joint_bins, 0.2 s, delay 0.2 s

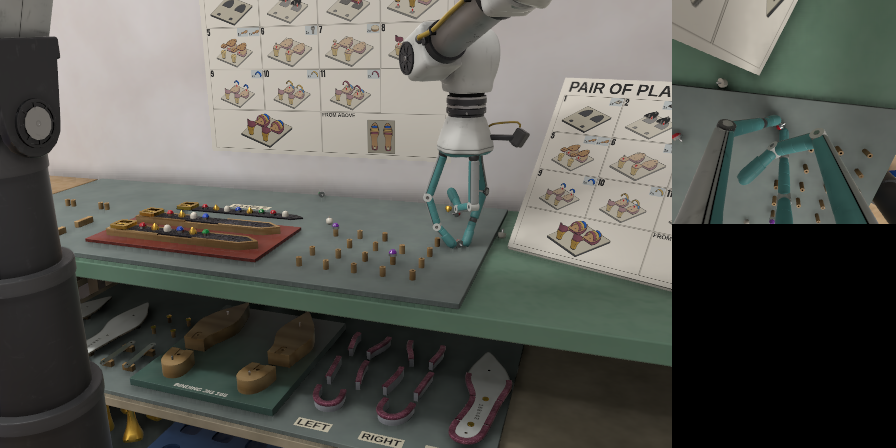R joints 58 61 -89 98 70 -66 -115, 512 -389 22, 0 1 -100, -92 40 0, 33, tips 0 -12 200, -38 -22 123, -11 7 200. Torso joints 510. Base. Camera -457 -575 361, 88 37 -30, 38 -93 -3

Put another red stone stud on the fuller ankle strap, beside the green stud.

133 127 127 133 128 121 109 26 128 128 128 128 128 128 128 128 128 128 128 128 128
